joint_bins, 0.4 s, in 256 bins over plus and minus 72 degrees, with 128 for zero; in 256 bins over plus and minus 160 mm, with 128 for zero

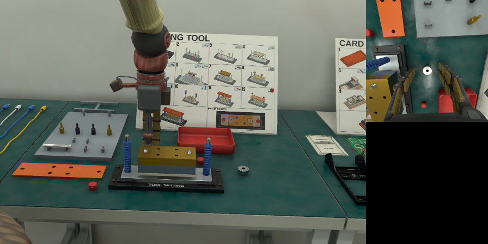R joints 7 36 33 73 1 37 70, 671 -72 824, 0 1 -100, 97 22 0, 70. Torso joints 258. Camera -103 -321 1246, 90 20 -39, 23 -97 4

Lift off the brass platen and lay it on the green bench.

128 124 127 130 128 131 128 136 128
